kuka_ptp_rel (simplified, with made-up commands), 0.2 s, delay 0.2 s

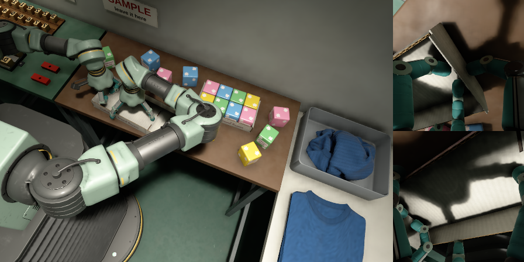R joints 77 38 -92 115 -132 94 25, 433 -127 22, 2 12 -99, -91 -40 -7, 142, tips 0 -85 144, 74 45 143, -73 43 144. L joints 71 13 -85 98 -146 114 129, 447 -3 10, 0 -1 -100, 11 99 -1, 23, tips 0 20 131, 16 -10 130, -16 -10 130. Torso joints 394. Base. Camera 5 -469 907, 44 8 -90, 36 -93 9

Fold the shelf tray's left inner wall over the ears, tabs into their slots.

R: GRIP(141.9)
R: SET_thumb({thumb_x 0.0, thumb_y -1.0, thumb_z -0.2})
R: SET_index({index_x 1.1, index_y 0.4, index_z -0.5})
R: SET_middle({middle_x -1.3, middle_y 0.9, middle_z -0.3})
L: PTP_REL {A1 0.23, A2 0.40, A3 0.04, A4 0.65, A5 0.11, A6 0.28, A7 0.16}
L: GRIP(0.0)
L: SET_thumb({thumb_x 0.0, thumb_y -2.9, thumb_z -0.6})
L: SET_index({index_x -1.4, index_y 0.7, index_z 1.5})
L: SET_middle({middle_x 1.3, middle_y 0.8, middle_z 1.9})
